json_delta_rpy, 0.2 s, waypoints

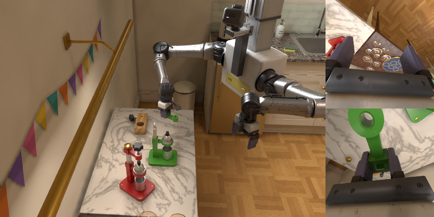R 452 -170 998, 0 -1 -100, 87 49 0, 32. L 375 410 1227, 0 0 -100, 0 100 0, 94. Base. Camera 1107 1126 2057, -36 -74 -57, -90 44 0

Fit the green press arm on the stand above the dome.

{"right": {"position": {"x": 75.6, "y": 63.2, "z": 70.0}, "rotation": {"roll": 0.5, "pitch": 0.1, "yaw": 22.8}, "grip": 0.00}, "left": {"position": {"x": 0.5, "y": 0.1, "z": -0.5}, "rotation": {"roll": -0.1, "pitch": -0.1, "yaw": 0.0}}, "base": {"forward": -0.3, "left": -0.4, "turn_left": 0.0}}
